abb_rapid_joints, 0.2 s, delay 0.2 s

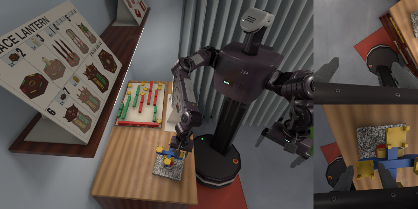R joints 102 -1 -121 59 -69 26 -57, 566 -27 967, 0 0 -100, 48 -88 0, 50. L joints 158 37 -148 95 -83 48 124, 459 305 1233, 0 1 -100, 0 -100 -1, 110. Torso joints 770. Base. Camera 981 235 1806, -50 -52 -69, -70 71 -3
T_ROB_R: MoveAbsJ [101.9,-1.1,-121.2,59.4,-69.3,26.1,-57.2], vmax, fine, tool0;
T_ROB_R: g_MoveTo 50.2;
T_ROB_L: MoveAbsJ [157.5,36.9,-147.6,94.6,-83.0,47.6,123.7], vmax, fine, tool0;
T_ROB_L: g_MoveTo 110.0;
Set_torso [769.9];
Set_base [0.0,0.0,0.0];

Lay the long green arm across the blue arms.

T_ROB_R: MoveAbsJ [105.8,6.4,-119.5,67.6,-70.7,25.2,-58.2], vmax, fine, tool0;
T_ROB_R: g_MoveTo 47.2;
T_ROB_L: MoveAbsJ [157.5,36.8,-147.5,94.6,-83.0,47.6,123.8], vmax, fine, tool0;
Set_base [0.0,-0.1,0.0];
